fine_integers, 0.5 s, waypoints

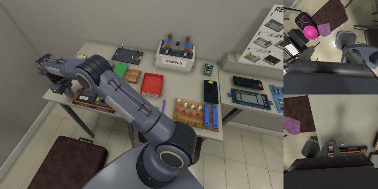R 626 22 31, -1 0 -100, 64 -77 -1, 15. L 276 407 364, 0 0 -100, 0 -100 0, 110. Base. Head -36 56. Camera 31 -40 674, 45 -33 -83, -59 -81 0
62605,2198,3128,-29492,-10619,96,1525,27629,40724,36436,31398,-3,-33,11000,0,0,0,-6309,9699

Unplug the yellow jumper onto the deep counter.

62846,2314,1177,-29483,-10607,-34,0,27609,40700,36454,31405,-4,-29,11000,6,-5,9,-6307,9699
